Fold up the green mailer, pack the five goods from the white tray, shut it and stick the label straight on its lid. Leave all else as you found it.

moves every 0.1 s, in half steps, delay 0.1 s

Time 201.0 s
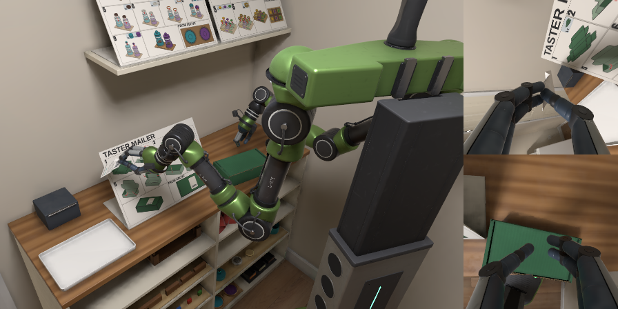C534 R528708588486596524562490578020t500481645i512518647m488518647e607668528 L431670490409528531526596491000t500508645i512497646m488498645e539693451

L613538577498518497500
L613542577498520497500m500503499
L613542577498520497500
L614542579498518497500
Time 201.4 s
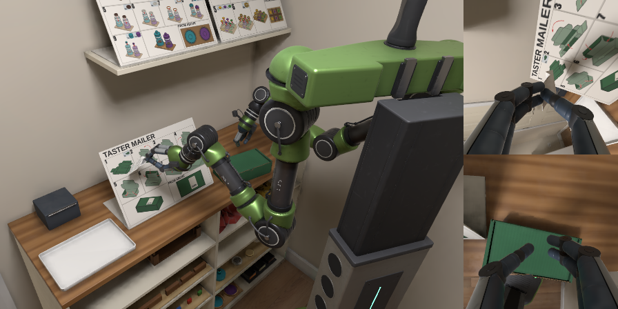C534 R528708588486596524562490578020t500481645i512518647m488518647e607668528 L451676504413529539526596487000t500508645i512498646m488498645e554693443

L612542580499518494500
L612542580499520494500
L611542578497520495500
L613544577497520495500
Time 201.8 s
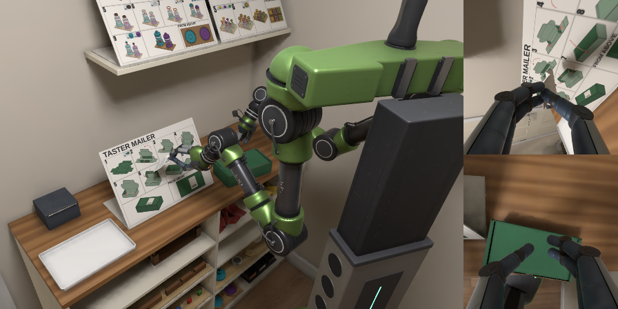C534 R528708588486596524562490578020t500481645i512518647m488518647e607668528 L469683518418532547527595484000t500508645i512498646m488499645e557691435

L613544577497520495500
L613542577498520497500
L612542580500520496500
L611542581500520496500
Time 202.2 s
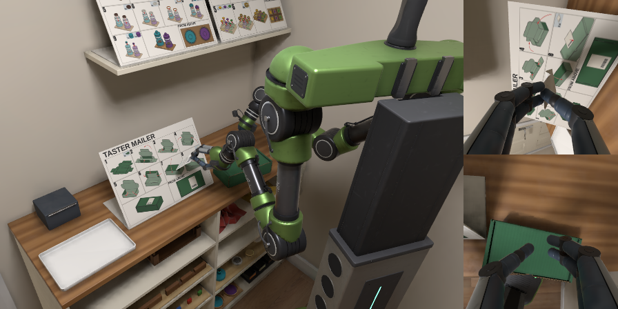C534 R528708588486596524562490578020t500481645i512518647m488518647e607668528 L487691531423535554528594479000t500508645i512498645m488499645e553691431

L611544581500520496500
L609546582501522497500
L607548583502524499500
L606550584503528501500
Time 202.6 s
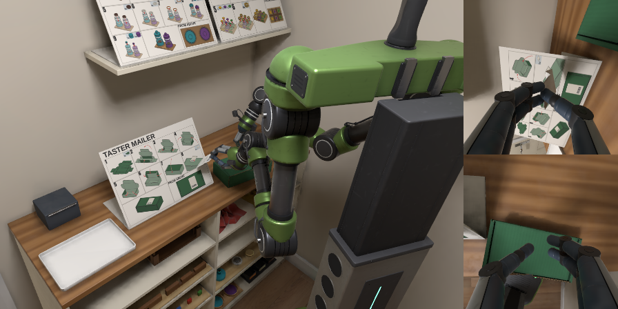C534 R528708588486596524562490578020t500481645i512518647m488518647e607668528 L503697542429536561527593477000t500508645i512498645m488499645e550692433

L602552586504530502500
L600554587505530504500
L597554589505528504500
L593554594505524504500
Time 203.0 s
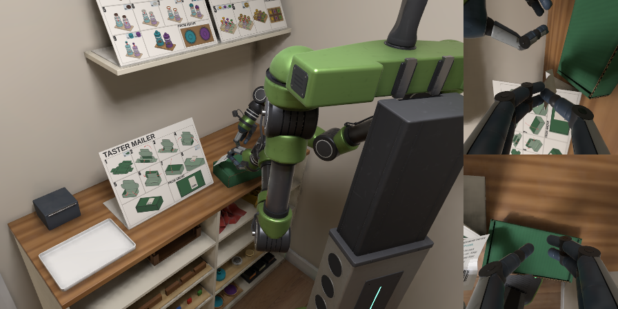C534 R528708588486596524562490578020t500481645i512518647m488518647e607668528 L521707558440533573521594474000t500508645i512498645m488499645e547693439

L586550602504518502500
L569540589503512501500
L544524558
hold
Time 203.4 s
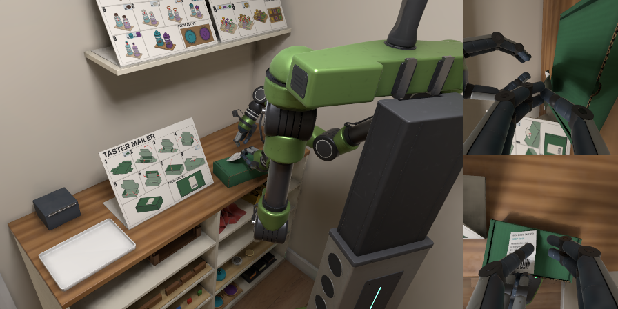C534 R528708588486596524562490578020t500481645i512518647m488518647e607668528 L533714572446531578517595475000t500508645i512498645m488499645e547693449

hold
L502500499500502500500
hold
L501498497500502500500
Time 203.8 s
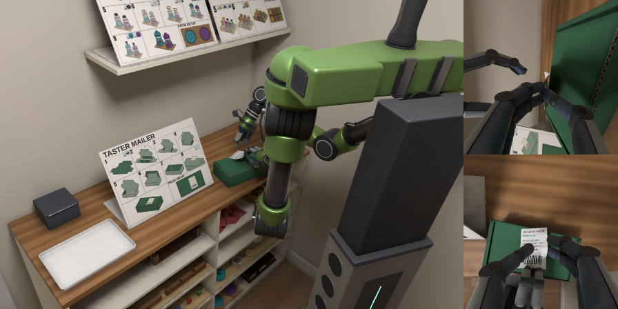C534 R528708588486596524562490578020t500481645i512518647m488518647e607668528 L536715576447531579517595475000t500508645i512498645m488499645e548693451

L504492495500506500500
L506486490500514500500
L508488482500524500500
L508494479500532500500
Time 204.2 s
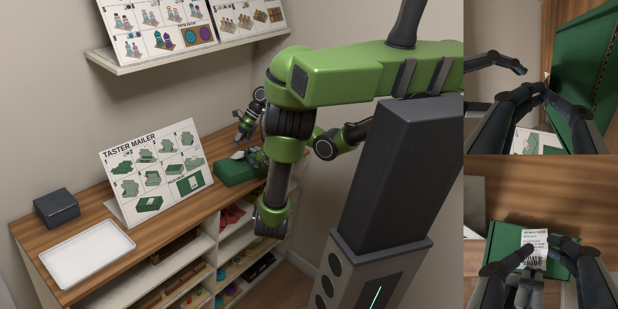C534 R528708588486596524562490578020t500481645i512518647m488518647e607668528 L536715575450531581516595474000t500508645i512498645m488499645e548693450

L506498483500526500500
hold
hold
hold
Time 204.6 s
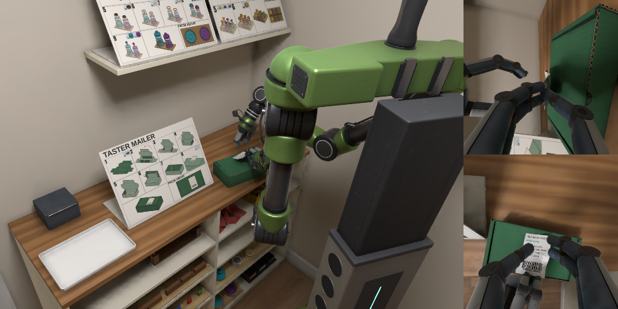C534 R528708588486596524562490578020t500481645i512518647m488518647e607668528 L537714573462531587513595472000t500508645i512498645m488499645e547693444

hold
hold
R497516495491502493500 L505508492500498500500
R490532492486502488500 L506516487500496500500
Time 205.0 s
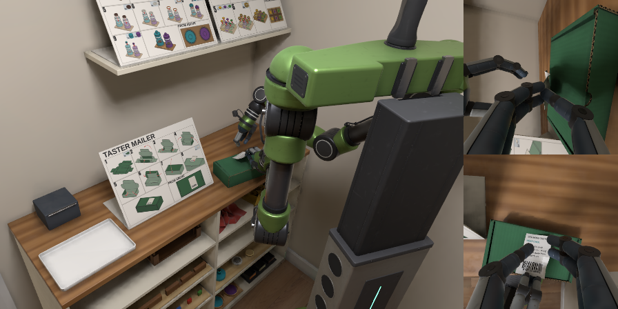C534 R528708588486596524562490578020t500481645i512518647m488518647e607668528 L537714573462531587512595471000t500508645i512498645m488499645e547693444

R492546491486502488500 L508526486
R497552490 L508532486
R503560489 L507534489
R507562489 L508534490
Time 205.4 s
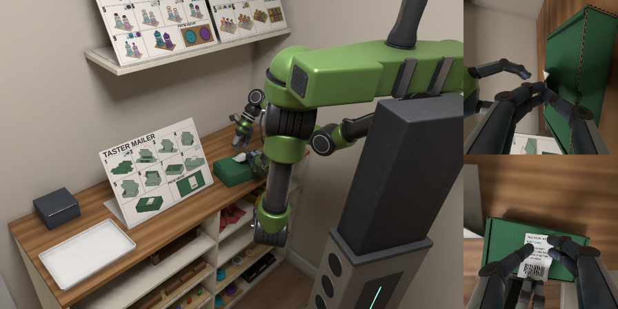C534 R527716587492598517562492578020t500481645i512518647m488518647e604664530 L538719571461531586513595472000t500508645i512498645m488499645e547693442

R507554491 L507526491m500503498
R506544494
R505536497
R503530498 L502502499t500498499m500501499
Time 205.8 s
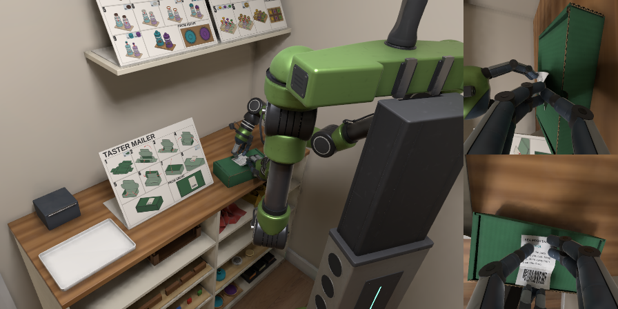C534 R528724586493598517562492578020t500481645i512518647m488518647e604665530 L539722570461531587513595472000t500508645i512498645m488500644e546693441

R503524498 Lt500499500i500501500m500501500
R503524498 L500500500t500504500i500493501m500493501
Rt500499501 Lt500507500i500489501m500488502
Ri500499500 Li500489501
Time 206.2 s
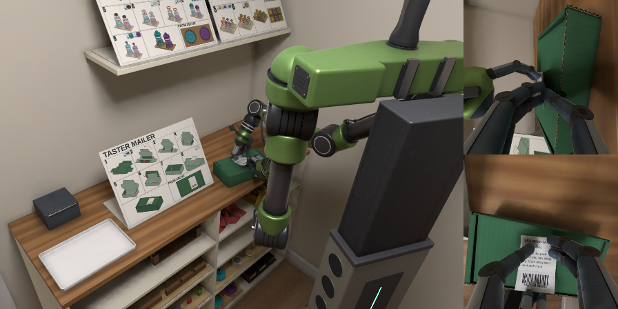C534 R527725586492598517563492578019t500482644i512518647m488519646e604665530 L540723570461531587513595472000t500509645i512497646m488499645e546693441

Rt500502500i500497499m500497499 Lt500506500m500492501
Rt500505498i500494498m500494498
Rt500507498i500493498m500493498 Lt500501500m500498500
Rt500507498i500494498m500492498 Lt500499500
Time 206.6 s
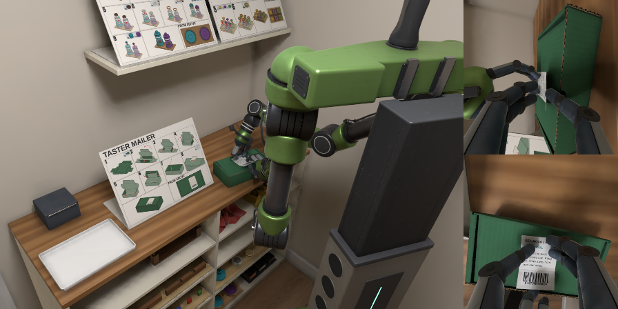C534 R527725586492598516562492578017t500483644i512516646m488518646e604665530 L539723570461531587513595472012t500516645i512487647m488488646e546693441

Rt500505499
L503498498
Rt500499501i500501500m500497501 L507496491
R503516493t500496502i500503501m500499502 L510496482
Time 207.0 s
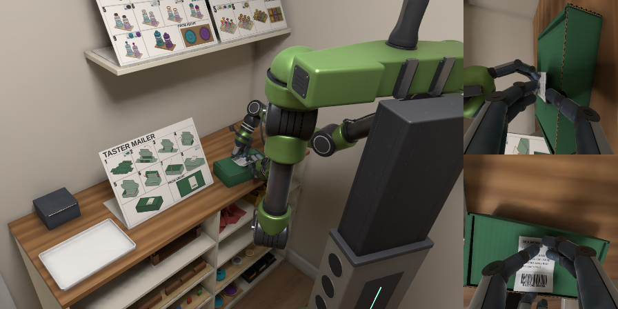C534 R528726586492598517562491578005t500490641i512510644m488514643e604665530 L539723570461531587513595472012t500515645i512486647m488486646e546693441

Rt500495503i500504502m500500503 L513498478
Rt500494503i500504502m500501503 L518498471t500505500i500495500m500495500
Ri500504501m500502502 L536490446t500506500i500494500m500494500
Rt500493503 L552482423i500494500
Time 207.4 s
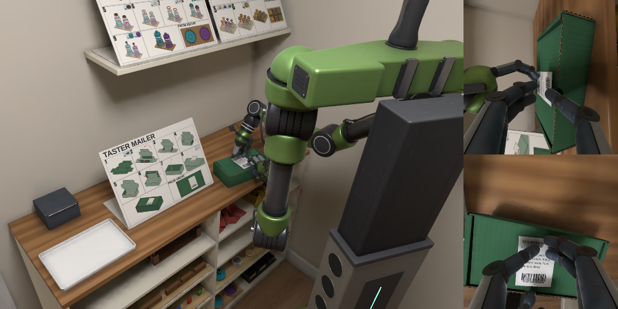C534 R528725586493598517562491578007t500490642i512513646m488514644e604665530 L541722567461531587513595472013t500516645i512486647m488486646e546692439

Rm500503502 L545482431
Ri500502500
Rt500492503
hold
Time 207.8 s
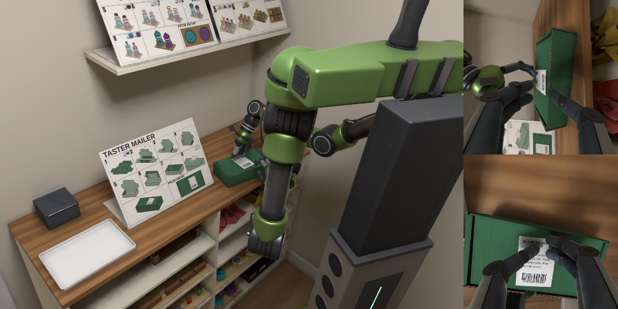C534 R528725586492598517562491578008t500490642i512516646m488515644e604665530 L548720557461531587513595472023t500521645i512480647m488481646e542691431

Rm500503502
hold
hold
hold
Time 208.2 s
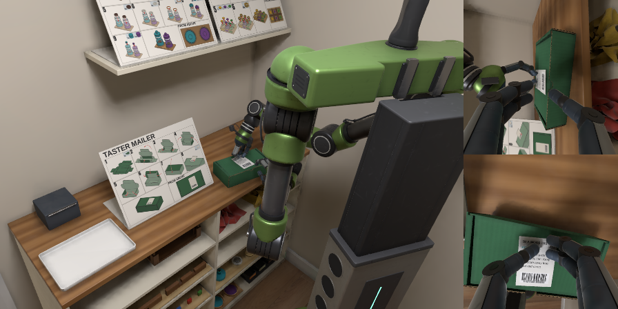C534 R528725586492598517562491578009t500489642i512517646m488514644e604665530 L548720556461531587513595472024t500521645i512480647m488481646e542691431

hold
L498502501
hold
hold
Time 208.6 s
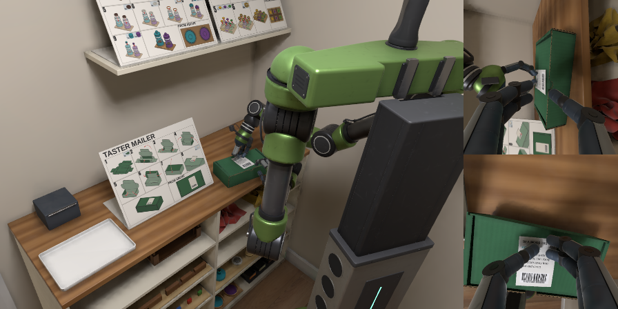C534 R528725586492598517562491578009t500489642i512517646m488514644e604665530 L548720556461531587513595472024t500521645i512480647m488481646e542691431

hold
R504518495498504501500
R504518495498508501500
R505518497497510499500
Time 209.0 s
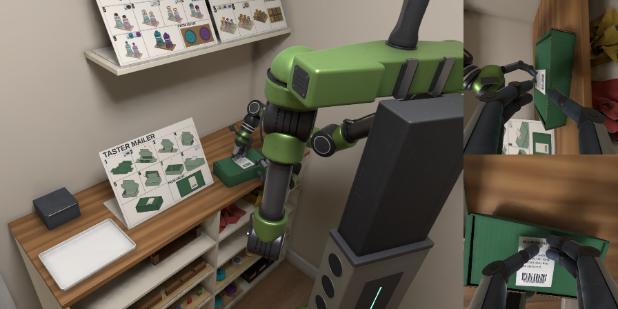C534 R528725586492598517563492577009t500489642i512517646m488514644e604665530 L548720557461531587513595472024t500521645i512480647m488481646e542691431

R507518496497512499500
R508518498499512498500
R508518498500512500500
R508518498500510500500m500502502
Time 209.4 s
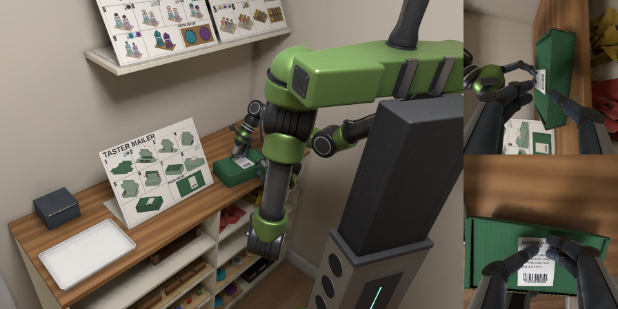C534 R528725586493598517567492574010t500489642i512517646m488514644e605665530 L548720557461531587513595472024t500521645i512480647m488481646e542691431

Rt500495502i500499500
R505518497
Rm500502502
Rt500496502i500499500
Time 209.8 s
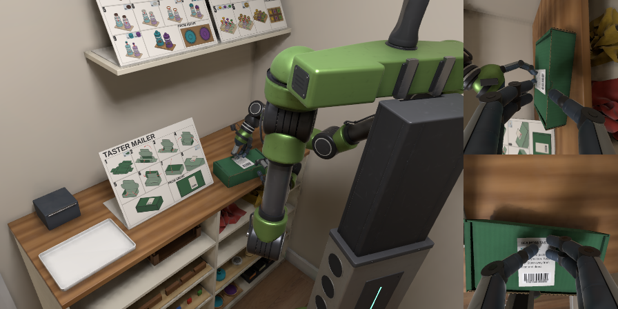C534 R528725587493598517570492571010t500488642i512517646m488514644e605666529 L548720557461531587513595472024t500521645i512480647m488481646e542691431

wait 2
R509516480500488500500t500495502 L522478463t500508500i500492500m500491500
R515512466498476501500t500493502i500503500m500505502 L537460429
R522512454t500487503i500509501m500511502 L521452402
R529512450t500486503i500510501m500512502 L488456393m500497500
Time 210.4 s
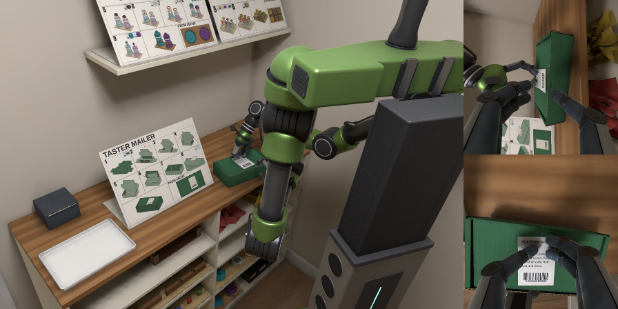C534 R528725585492598517566492574011t500487642i512516646m488514644e606667528 L551718552461531586513595472034t500526645i512475647m488475646e540691429

R532512453498498501500t500486503m500512503 L459460392
R533514455497504499500t500486503m500509502 L450464400
R534514459497506499500t500487503m500507502 L462474427
R531514463497506499500t500487502i500502500m500506501 L478486459
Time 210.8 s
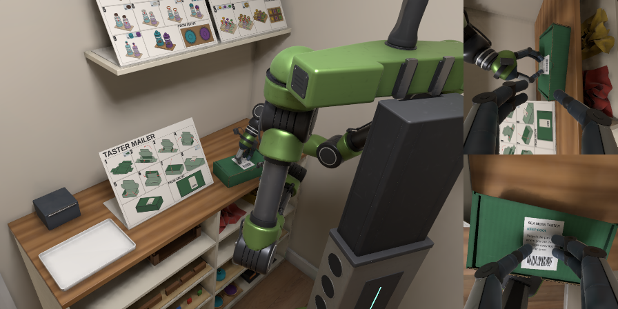C534 R533725578490598516564494577033t500476644i512526647m488527647e612674522 L546710534461531587513595471040t500529645i512472647m488472646e531683410

R525514471t500488502
R516512484499504498500i500501500
R501512502499502498500m500501501
R488512519m500500501 L502500499
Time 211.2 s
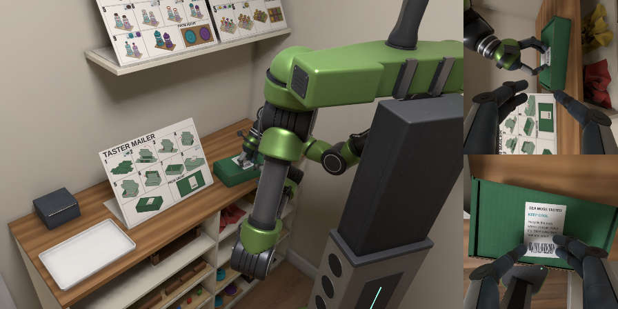C534 R535725574490598516565495575042t500469645i512527647m488530647e614677519 L544709530461531587513595472040t500529645i512472647m488472646e531682408

R475512533t500495502m500499500
R468512544m500499500
R466514548t500499501m500499500
R467514550t500500501m500498500
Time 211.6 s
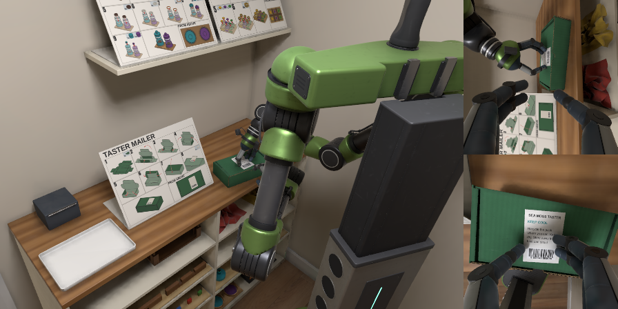C534 R532725579490598514565495576045t500466646i512527647m488529647e609671525 L544709530461531587513595472040t500529645i512472647m488472646e531682408

R467514550t500502501
R469516549t500503500i500495500m500496500
R478516537503498498500t500512500m500495500
R488516523505494497500t500513500i500494500m500495500
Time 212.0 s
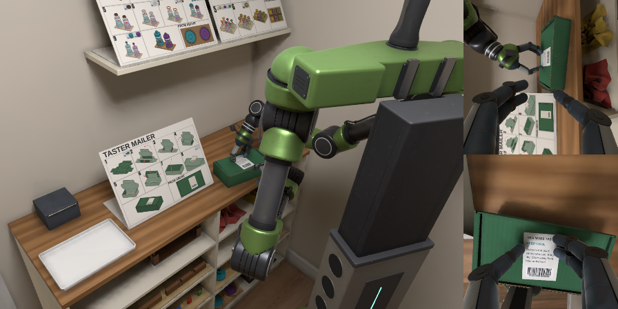C534 R526725586490599514565496576041t500467646i512525647m488526646e603663532 L544709530461531587513595472040t500529645i512472647m488472646e531682408

R497516511507490496500t500512500i500495500m500496501
R505518504506488494500i500492500m500492501
R515518491506486494500t500502499i500496500m500492500
R524518478506486494500t500510497i500494498m500495498
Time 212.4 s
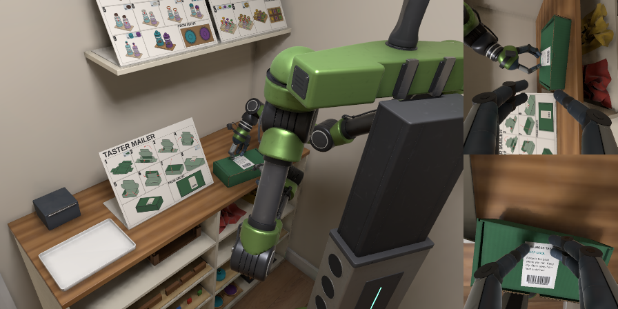C534 R524724587490598514561495579029t500474646i512520647m488521647e602661533 L544709530461531587513595472040t500529645i512472647m488472646e531682408

R535518465505484492500t500519493i500490495m500490495
R540516458503484493500t500524490i500486493m500487494
R542514454503484493500t500518493
R540508453504484495500t500511495i500494497m500493498
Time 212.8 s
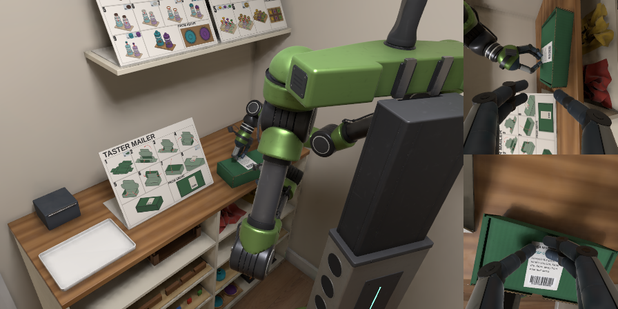C534 R528726583491598516554491583006t500487641i512509643m488512643e604666529 L544709531461531586513595472040t500529645i512472647m488472646e531682408

R537506452504484495500t500505498i500498500m500497500
R534504456502486496500m500498500
R526490469500500500500t500499501i500504502m500502502
R518476483495518503500t500490504i500512504m500509504
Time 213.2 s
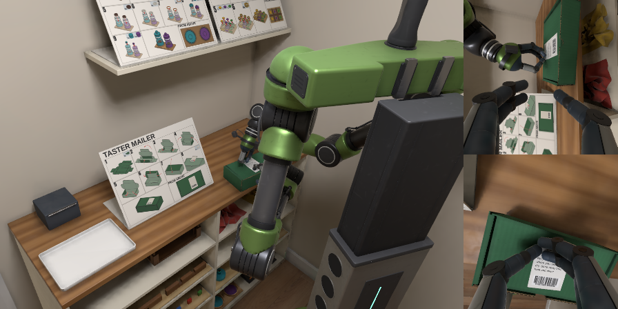C534 R533726577492598517547488588000t500493639i512504641m488508641e609672523 L544709530461531587513595472040t500529645i512472647m488472646e530682408

R509462495494532506500t500483506i500518505m500514505
R507450503494536510500t500484506i500514504m500512504
R513436518503528512500t500480504i500515502m500514502
R525422534512520516500t500483502m500509501
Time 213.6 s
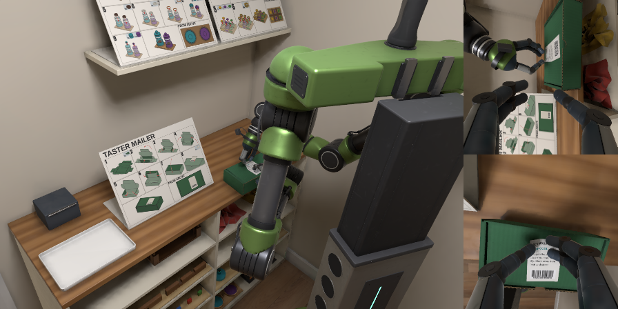C534 R535721575492598516558492581021t500481644i512518646m488519646e612675521 L544709531461531586513595472040t500529645i512472647m488472646e531682408

R533410548518512519500t500487500
R536412549521508520500t500493500
R528436535515504514500t500502499
R516464519t500506500
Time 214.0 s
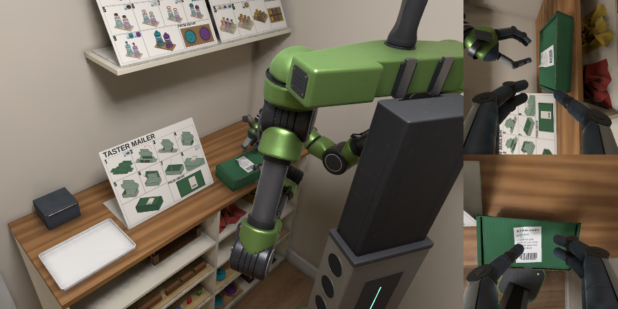C534 R539707583483595526566492574047t500463646i512528646m488527647e617678521 L544709530461531587513595472040t500529645i512472647m488472646e530682408

R507486508504502502500t500507500
Rt500505500
hold
hold
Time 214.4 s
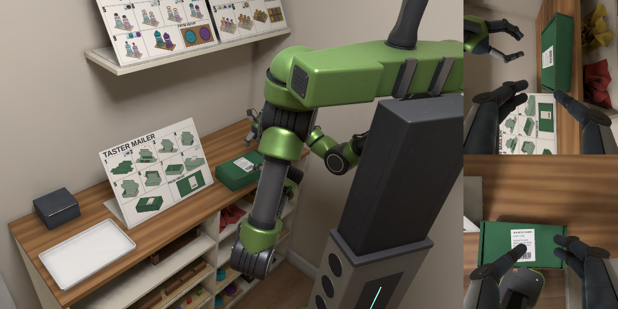C534 R540704584481594529567491574040t500470646i512528646m488528647e618678521 L544709531461531586513595472040t500529645i512472647m488472646e530682408

hold
R503498498
L503498498
hold
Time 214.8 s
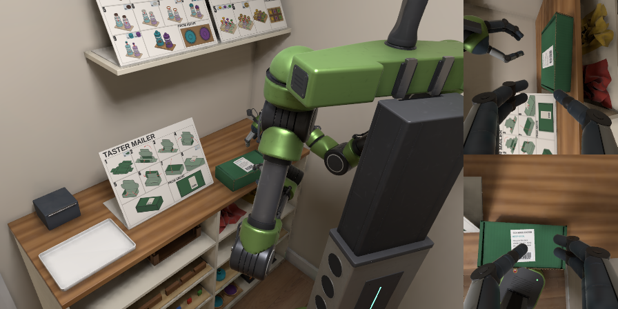C534 R540704584481594529567491573040t500470646i512528646m488528647e618678521 L544709530461531587513595472040t500529645i512472647m488472646e530682408

R503500498
L503500498
hold
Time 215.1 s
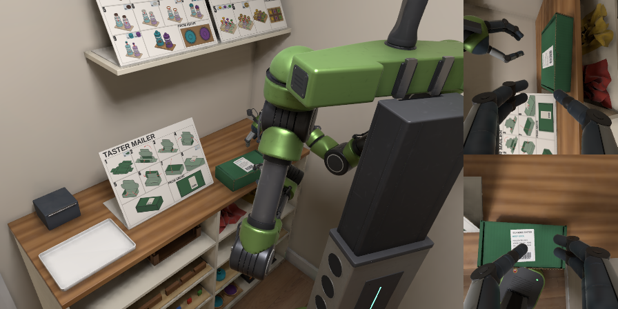C534 R540704584481594529567491573040t500470646i512528646m488528647e618678521 L544709530461531587513595472040t500529645i512472647m488472646e530682408

hold
hold
R502498499
done
